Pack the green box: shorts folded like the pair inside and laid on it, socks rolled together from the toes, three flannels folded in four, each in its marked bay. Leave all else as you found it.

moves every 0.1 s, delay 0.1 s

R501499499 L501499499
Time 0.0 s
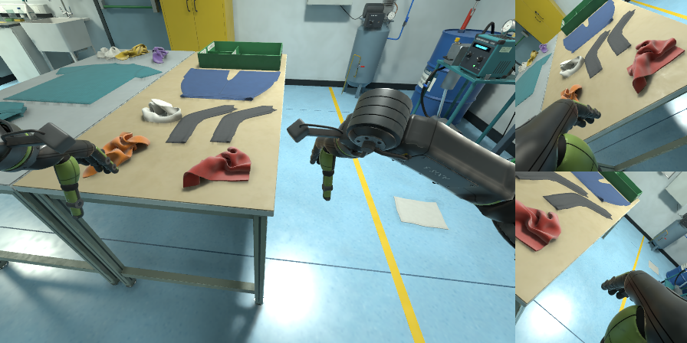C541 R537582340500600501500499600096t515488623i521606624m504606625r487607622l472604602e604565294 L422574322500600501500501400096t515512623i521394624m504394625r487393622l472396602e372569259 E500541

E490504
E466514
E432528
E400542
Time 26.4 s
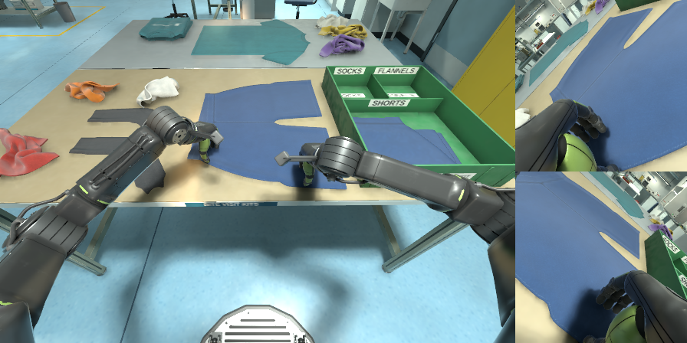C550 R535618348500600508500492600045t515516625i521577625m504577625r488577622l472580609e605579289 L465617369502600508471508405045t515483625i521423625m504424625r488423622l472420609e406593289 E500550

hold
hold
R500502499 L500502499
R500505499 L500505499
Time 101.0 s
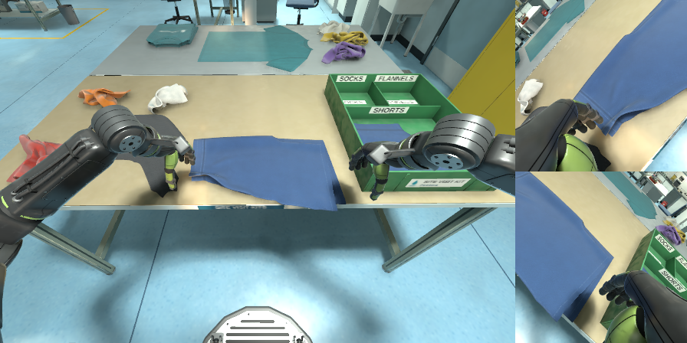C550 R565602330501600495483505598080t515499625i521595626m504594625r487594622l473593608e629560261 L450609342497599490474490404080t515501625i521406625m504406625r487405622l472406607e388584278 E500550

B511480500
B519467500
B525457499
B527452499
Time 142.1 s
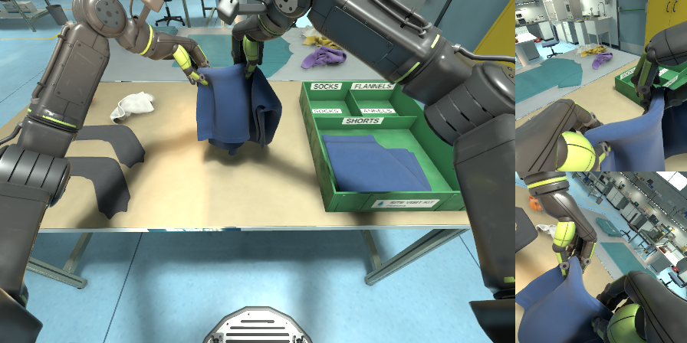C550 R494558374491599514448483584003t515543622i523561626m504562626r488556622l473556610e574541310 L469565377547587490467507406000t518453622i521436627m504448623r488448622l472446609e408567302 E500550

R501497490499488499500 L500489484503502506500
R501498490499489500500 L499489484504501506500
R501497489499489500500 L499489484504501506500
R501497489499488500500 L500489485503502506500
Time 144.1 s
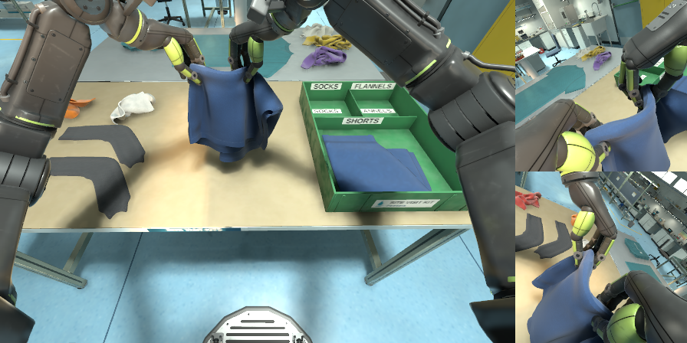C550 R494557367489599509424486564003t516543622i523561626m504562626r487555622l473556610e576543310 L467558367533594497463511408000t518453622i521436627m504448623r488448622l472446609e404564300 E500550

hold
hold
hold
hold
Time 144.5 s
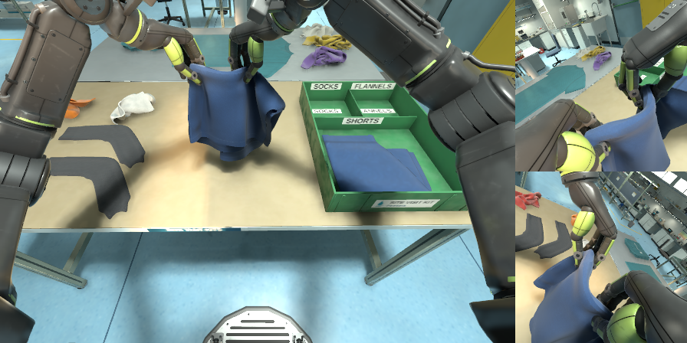C550 R494557367489599509424486564003t516543622i523561626m504562626r487555622l473556610e576543310 L467558367533594497463511408000t518453622i521436627m504448623r488448622l472446609e404564300 E500550

hold
hold
hold
hold
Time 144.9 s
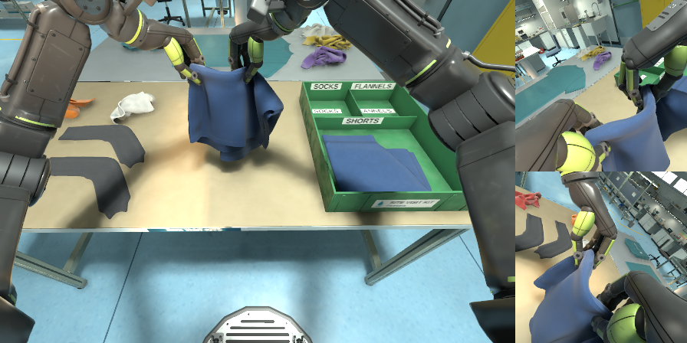C550 R494557367489599509424486564003t516543622i523561626m504562626r487555622l473556610e576543310 L467558367533594497463511408000t518453622i521436627m504448623r488448622l472446609e404564300 E500550

hold
hold
hold
hold
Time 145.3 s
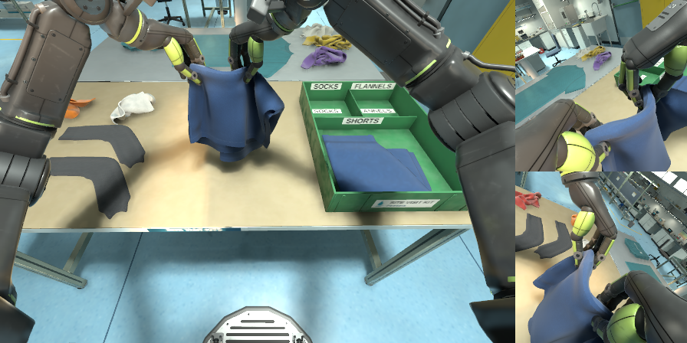C550 R494557367489599509424486564003t516543622i523561626m504562626r487555622l473556610e576543310 L467558367533594497463511408000t518453622i521436627m504448623r488448622l472446609e404564300 E500550

hold
hold
hold
hold
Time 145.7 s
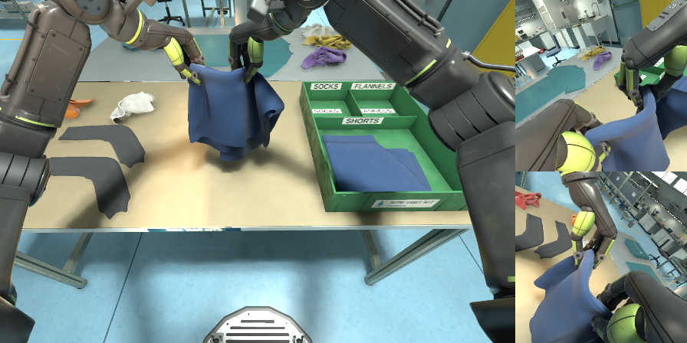C550 R494557367489599509424486564003t516543622i523561626m504562626r487555622l473556610e576543310 L467558367533594497463511408000t518453622i521436627m504448623r488448622l472446609e404564300 E500550

hold
hold
hold
hold
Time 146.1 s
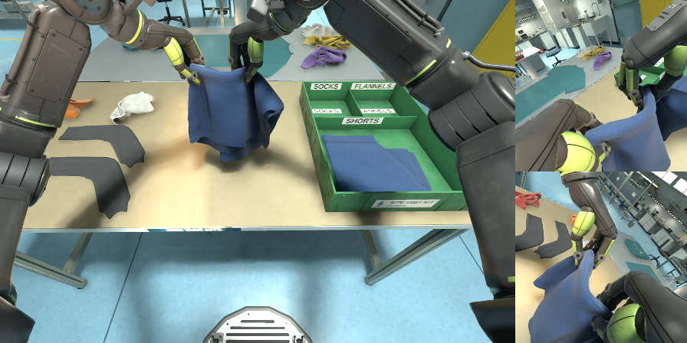C550 R494557367489599509424486564003t516543622i523561626m504562626r487555622l473556610e576543310 L467558367533594497463511408000t518453622i521436627m504448623r488448622l472446609e404564300 E500550

hold
hold
hold
hold
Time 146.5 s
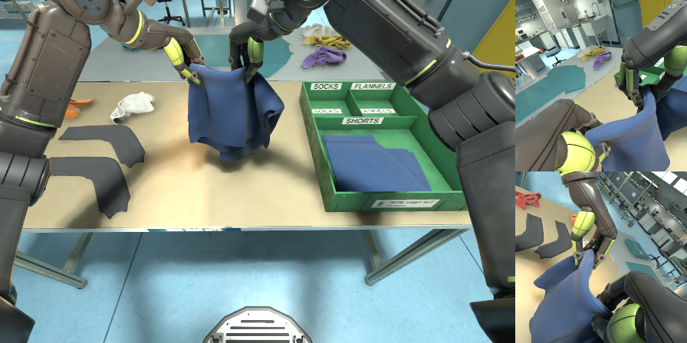C550 R494557367489599509424486564003t516543622i523561626m504562626r487555622l473556610e576543310 L467558367533594497463511408000t518453622i521436627m504448623r488448622l472446609e404564300 E500550

hold
hold
hold
hold
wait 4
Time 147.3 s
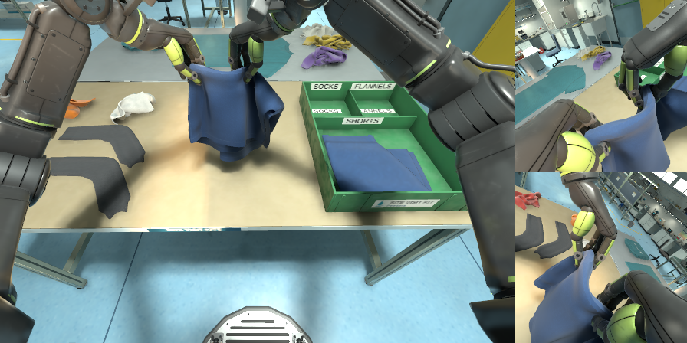C550 R494557367489599509424486564003t516543622i523561626m504562626r487555622l473556610e576543310 L467558367533594497463511408000t518453622i521436627m504448623r488448622l472446609e404564300 E500550

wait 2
R501497498
R501493498e499493500 L501493499e500492500
R501484499e499484500 L501484499e500484500
R501476499e499478500 L500476498e501478501
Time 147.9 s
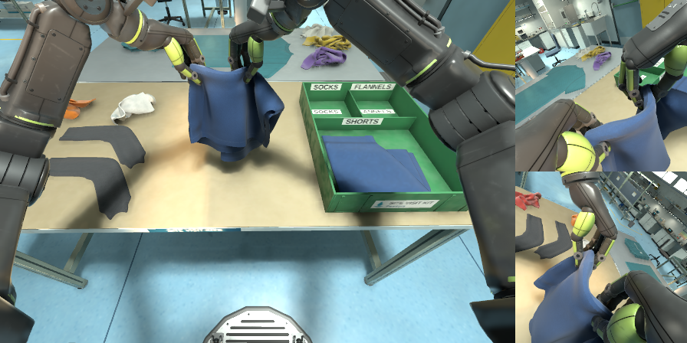C550 R494557366489599509424486564003t516543622i523561626m504562626r487555622l473556610e576544310 L467558367533594497463510408000t518453622i521436627m504448623r488448622l472446609e404565300 E500550

R501473498e497476500 L501473498e502476501
R501472498e497476500 L501473499e502475502
R501477499e498480501 L501478499e502480501
R501481499e498482501 L501480498e501481501
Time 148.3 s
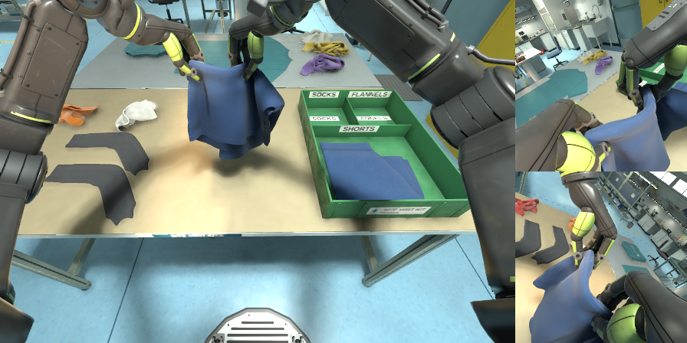C550 R494555366489599509424486564003t516543622i523561626m504562626r487555622l473556610e576542309 L467556367533594497463511408000t518453622i521436627m504448623r488448622l472446609e404563300 E500550

R501484498e499484501 L501483498e501483500
R501490498e500489500 L500490499e500489499
hold
L501500498
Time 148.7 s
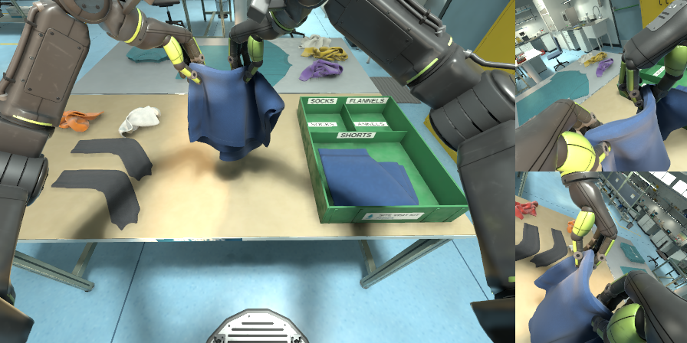C550 R494557366489599509424486564003t516543622i523561626m504562626r487555622l473556610e576543309 L467558366533594497463511408000t518453622i521436627m504448623r488448622l472446609e404563300 E500550

hold
hold
hold
hold
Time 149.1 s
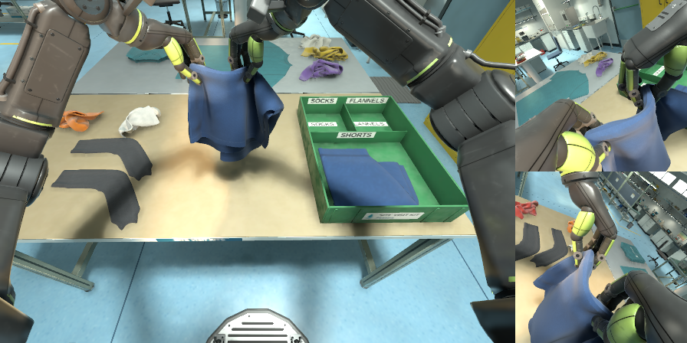C550 R494557366489599509424486564003t516543622i523561626m504562626r487555622l473556610e577543309 L467558366533594497463511408000t518453622i521436627m504448623r488448622l472446609e403563300 E500550

B500499500
B500494500
B501486500
B502477500
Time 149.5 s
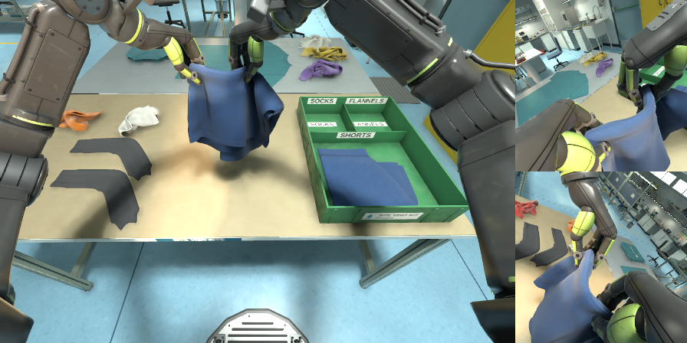C550 R494557366489599509424486564003t516543622i523561626m504562626r487555622l473556610e577543309 L468558366533594497463511408000t518453622i521436627m504448623r488448622l472446609e404563300 E500550

L506498499 B502469500
B502461500
B502454500
B503448500
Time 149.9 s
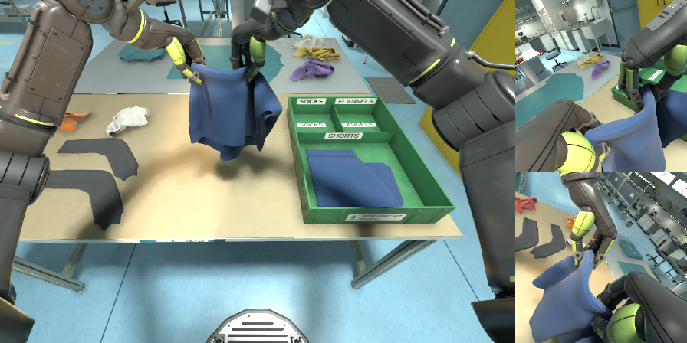C550 R495557366489599509424486564003t516543622i523561626m504562626r487555622l473556610e578543309 L468558366533594497463510408000t518453622i521436627m504448623r488448622l472446609e405563300 E500550

B503443500
B503439500
B504436500
B504434500
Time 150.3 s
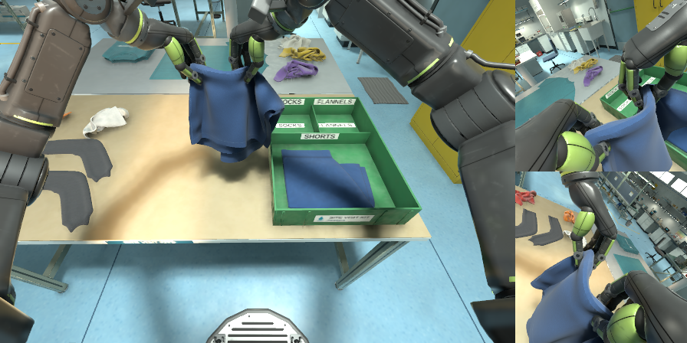C550 R494557366489599509424486564003t516543622i523561626m504562626r487555622l473556610e577543309 L468558366533594497463511408000t518453622i521436627m504448623r488448622l472446609e404563300 E500550

B504433500
B503434500
B503436500
B504439500
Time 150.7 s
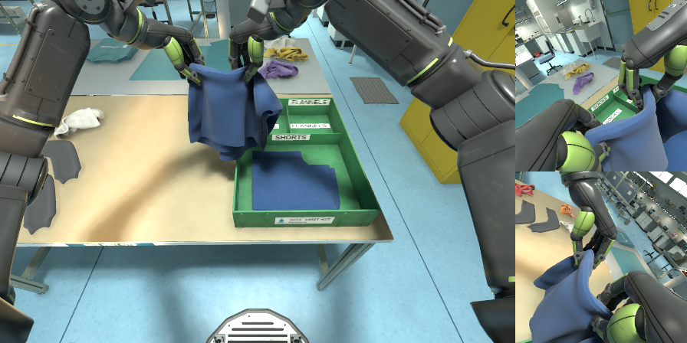C550 R494557366489599509424486564003t516543622i523561626m504562626r487555622l473556610e576543309 L467558366533594497463510408000t518453622i521436627m504448623r488448622l472446609e403563299 E500550

B504444500
B503449500
B502455500
B502462501
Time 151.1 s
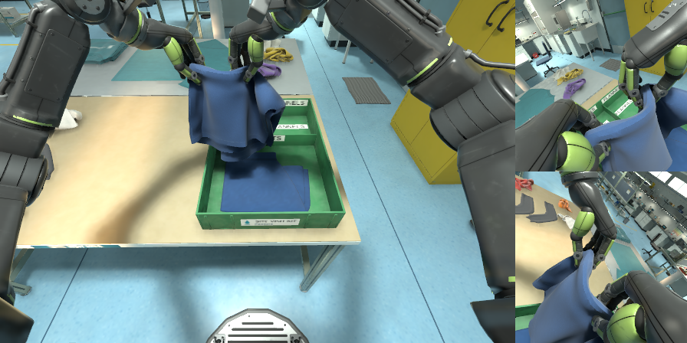C550 R494557366489599509424486564003t516543622i523561626m504562626r487555622l473556610e573543309 L467558366533595497463510408000t518453622i521436627m504448623r488448622l472446609e400563299 E500550

B502469500
B501477500
B501486500
hold
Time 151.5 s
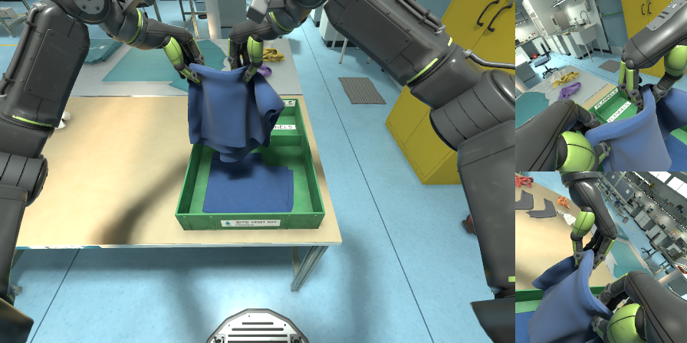C550 R494557366489599509424486564003t516543622i523561626m504562626r487555622l473556610e574543309 L467558366532595497463510408000t518453622i521436627m504448623r488448622l472446609e401563299 E500550

hold
hold
hold
hold
